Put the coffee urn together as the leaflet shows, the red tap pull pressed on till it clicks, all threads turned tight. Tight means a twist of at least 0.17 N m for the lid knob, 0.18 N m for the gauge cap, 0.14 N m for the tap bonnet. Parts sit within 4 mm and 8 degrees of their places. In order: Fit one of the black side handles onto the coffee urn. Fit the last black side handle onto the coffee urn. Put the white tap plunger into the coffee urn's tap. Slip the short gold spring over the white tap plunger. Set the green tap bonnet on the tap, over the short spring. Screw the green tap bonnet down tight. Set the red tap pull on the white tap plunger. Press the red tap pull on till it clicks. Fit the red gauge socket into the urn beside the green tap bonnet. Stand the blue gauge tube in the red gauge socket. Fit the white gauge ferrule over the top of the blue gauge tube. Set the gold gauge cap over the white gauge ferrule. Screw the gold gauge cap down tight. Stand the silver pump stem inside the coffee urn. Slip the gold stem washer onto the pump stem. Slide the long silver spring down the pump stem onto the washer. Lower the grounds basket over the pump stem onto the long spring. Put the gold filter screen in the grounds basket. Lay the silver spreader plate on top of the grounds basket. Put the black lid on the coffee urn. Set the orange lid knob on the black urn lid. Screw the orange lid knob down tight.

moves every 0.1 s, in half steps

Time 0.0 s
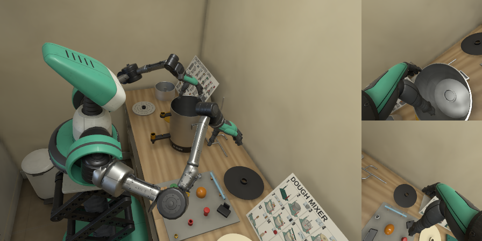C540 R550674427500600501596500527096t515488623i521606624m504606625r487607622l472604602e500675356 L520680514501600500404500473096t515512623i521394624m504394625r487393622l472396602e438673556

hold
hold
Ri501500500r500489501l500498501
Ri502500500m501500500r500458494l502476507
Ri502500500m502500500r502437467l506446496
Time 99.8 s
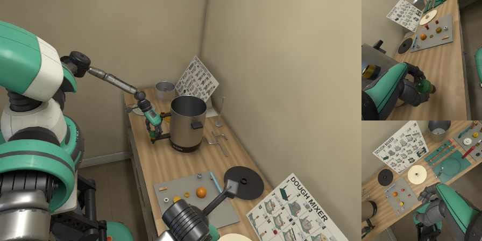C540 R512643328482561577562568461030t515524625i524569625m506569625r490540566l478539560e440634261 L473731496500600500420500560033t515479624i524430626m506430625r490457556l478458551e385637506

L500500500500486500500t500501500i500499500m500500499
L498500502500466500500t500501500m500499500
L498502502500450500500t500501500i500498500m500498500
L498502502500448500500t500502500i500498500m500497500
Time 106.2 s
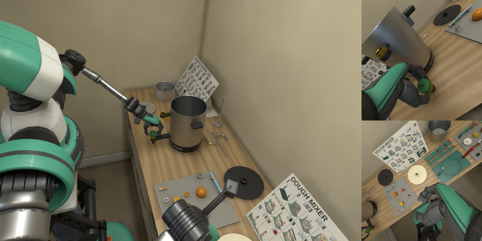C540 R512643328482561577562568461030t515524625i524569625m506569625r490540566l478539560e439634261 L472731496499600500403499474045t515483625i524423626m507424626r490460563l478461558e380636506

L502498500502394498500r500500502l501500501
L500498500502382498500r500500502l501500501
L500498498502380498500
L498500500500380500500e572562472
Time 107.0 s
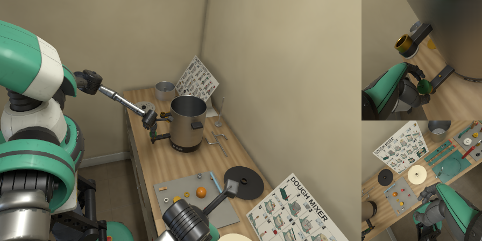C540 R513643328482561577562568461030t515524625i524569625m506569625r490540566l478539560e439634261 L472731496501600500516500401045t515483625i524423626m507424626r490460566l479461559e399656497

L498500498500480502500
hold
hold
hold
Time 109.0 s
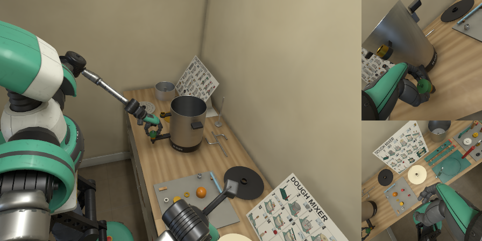C540 R512642328482561577562568461030t515524625i524569625m506569625r490540566l478539560e440635261 L472732495499600500403499475032t516478624i524431626m506430625r490459557l479460552e379637506

L500500502498560500500
L500500502498552500500r499499499l500499499
L498500502500548498500
L500500502500544500500
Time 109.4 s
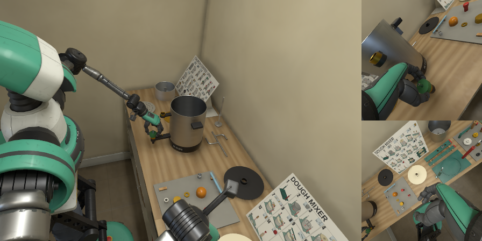C540 R513643328482561577562568461030t515524625i524569625m506569625r490540566l478539560e440634261 L472731495500600500401500512032t515478624i524431626m506430625r490458556l478459551e381634507

L500500502500544500500t499483496r500498499
L500500502498546500500
L500500502498550500500
L500498502498556500500
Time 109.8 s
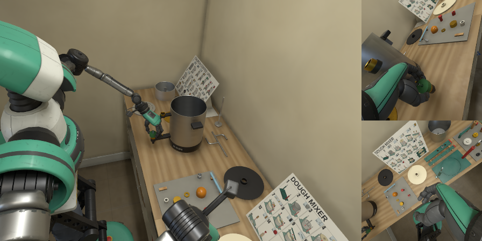C540 R513643328482561577562568461030t515524625i524569625m506569625r490540566l478539560e439635261 L472732496500600501410500543032t515478624i524431626m506430625r490457556l478458551e383635507

L502498502498544500500
L502498500498524500500
hold
hold
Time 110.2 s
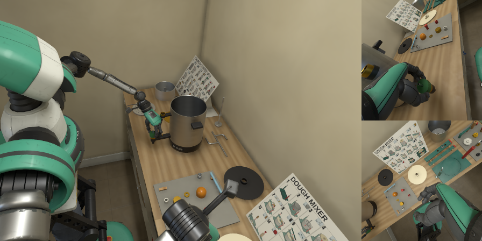C540 R513643328482561577562568461030t515524625i524569625m506569625r490540566l478539560e440635261 L472732496500600500420500560032t515478624i524430626m506430625r490457556l478458551e385637506

L500498502498496500500t499485497i499509498m500507498
L500498502500488500500t499493499i500504499m500503499
L500500502500470500500t500501500i500499500m500499500
L500500502500452502500
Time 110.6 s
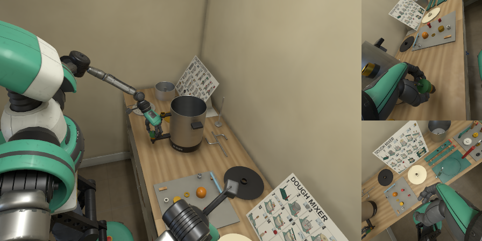C540 R513643328482561577562568461030t515524625i524569625m506569625r490540566l478539560e440634261 L472732496500600500415500553034t515479624i525430626m506429626r490457556l478458551e384636507

L500500502500446502500t501501500i499498500m500499500
L500500500500450500500t500502500i499498500m500498500
L500500500500454500500t500504500i500497500m500496500
L500500500500456500500t500504500i500495500m500496500r500502504l500501504
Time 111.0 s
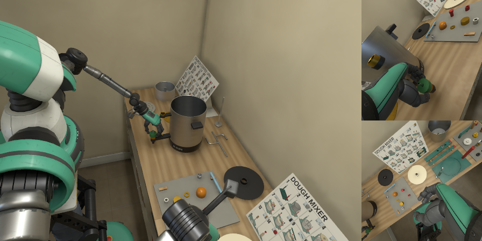C540 R513643328482561577562568461030t515524625i524569625m506569625r490540566l478539560e440634261 L472732496500600500402500521040t515481624i524426626m506426626r490457556l478458551e381633507

L502500500502456500500t500502500i500497500l500501503
L500500500502450500500r500502507l501502506
L500500502502442500500r500501504l500501503e486522494
L502498504502432498500r500500504l500500503
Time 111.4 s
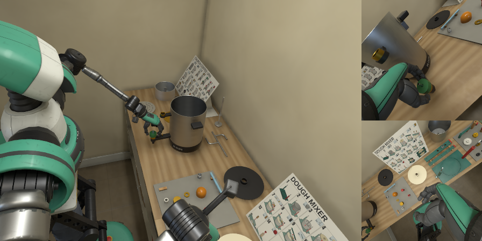C540 R513643328482561577562568461030t515524625i524569625m506569625r490540566l478539560e440634261 L472732496499600500401499487045t515483624i524423626m506424626r490459562l478461557e380635507

L500500502502412498500r500500502l500500502
L502498500502392498500r500500502l501501502
L500498498502382498500r500500502l501500501
L500498498502380498500l501500501
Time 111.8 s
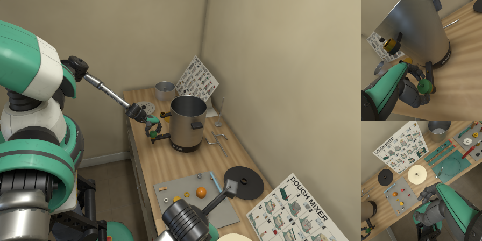C540 R512643328482561577562568461030t515524625i524569625m506569625r490540566l478539560e439634261 L472732496500600500431500428045t515483624i524423626m506424626r490459565l479461559e383644504

L500500498502380500500e570568470
L500500498500382502500r500501501
L500500498500396502500e572548466
L498500498500418502500
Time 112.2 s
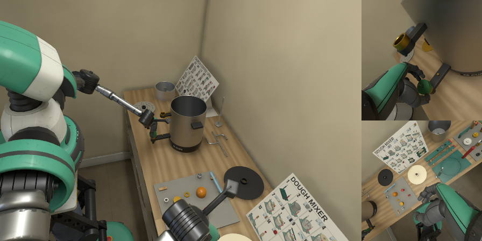C540 R513643328482561577562568461030t515524625i524569625m506569625r490540566l478539560e439634261 L472732496501600500503500400045t515483624i524423626m506424626r490460566l479461560e396656498

L500498498502452502500
hold
hold
hold
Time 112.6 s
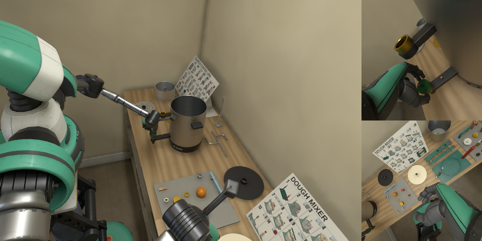C540 R513643328482561577562568461030t515524625i524569625m506569625r490540566l478539560e439634261 L472732496500600500524500403045t515483624i524423626m506424626r490460567l479461560e400658496

hold
L502500500500504500500t500495500i500507500m500506500
L502500500500506500500
L500500500500506500500t500495500i500507500m500506500
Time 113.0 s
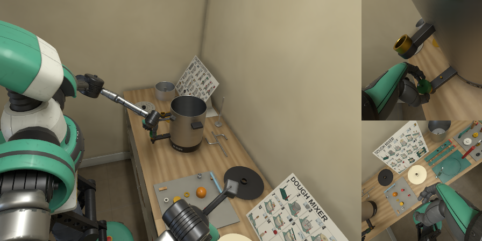C540 R513643328482561577562568461030t515524625i524569625m506569625r490540566l478539560e439634261 L472732496500600500522500402037t515481624i524429626m506428626r490460567l479461560e400658496

L498500500500506500500t500501500i500507500m500506500
Lt500499499i500503499m500502499
L500500500498508500500t501491498i499505498m500503498r500500498l500500499
L500500498498530500500t501483497i499507498m500505498r500500497l500500497
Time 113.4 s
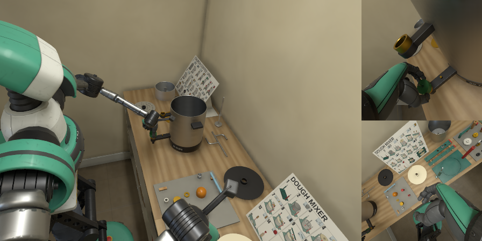C540 R513643328482561577562568461030t515524625i524569625m506569625r490540566l478539560e439634261 L472732496500600500518500402035t515481624i524431626m506430625r490460566l479461559e399658496

L500500500500558500500t501481496i499509497m500508497r500500497
L500498500500588500500i499509498r500500497l501500497e448452534
L500500502500606500500i498510498r500500497
L500500502498614500500r500500497l501499498
